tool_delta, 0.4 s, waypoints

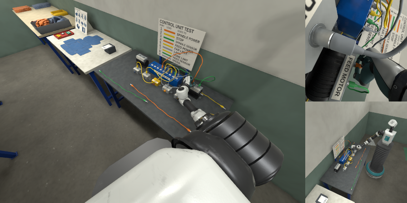R 353 614 636, 91 24 33, -31 -12 94, 1, tips 13 36 105, 19 59 107, 6 45 62, -10 43 56, -22 41 51. Base. Head -33 55. Camera 730, 0 82 57, 100 0 0

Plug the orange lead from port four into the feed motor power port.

R496500501501499493499t508520488i504480486m500500500r500500500l500500500 B500500500
